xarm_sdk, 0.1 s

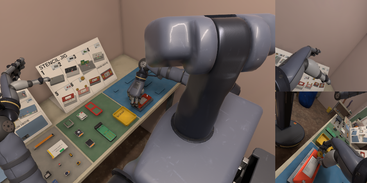R 449 -314 46, 0 0 -100, -17 99 0, 17, tips 14 32 123, 24 65 125, 6 64 124, -10 40 64, -21 40 57. L 587 74 441, 18 -98 -9, -95 -15 -29, 96, tips 15 12 123, 21 -106 124, 4 -106 125, -13 -107 122, -28 -104 102. Base. Camera -1 225 824, 46 -55 -70, -77 -64 0
right.set_servo_cartesian([448.5, -313.7, 46.1, -180.0, 0.1, -170.4])
right.set_gripper_position(154)
right.move_thumb(14.1, 31.8, 123.4)
right.move_index(23.8, 64.6, 125.3)
right.move_middle(5.7, 63.8, 124.0)
right.move_ring(-9.9, 40.0, 63.7)
right.move_little(-20.9, 39.7, 56.9)
left.set_servo_cartesian([587.2, 73.8, 440.7, -107.1, -72.6, -153.3])
left.set_gripper_position(850)
left.move_thumb(15.0, 12.0, 123.1)
left.move_index(21.1, -105.7, 124.2)
left.move_middle(4.0, -106.2, 125.3)
left.move_ring(-12.6, -106.9, 121.5)
left.move_little(-28.1, -104.4, 102.2)
base.move(0.0, 0.0, 0.0)

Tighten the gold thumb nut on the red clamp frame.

right.set_servo_cartesian([447.3, -313.7, 45.9, -180.0, 0.0, -197.4])
right.set_gripper_position(16)
right.move_thumb(17.2, 49.8, 117.5)
right.move_index(21.8, 52.6, 121.3)
right.move_middle(5.7, 56.4, 121.1)
right.move_ring(-9.9, 40.0, 60.8)
right.move_little(-21.0, 39.5, 55.1)
left.set_servo_cartesian([586.6, 74.1, 441.0, -106.9, -72.5, -153.4])
base.move(0.0, -0.1, 0.0)
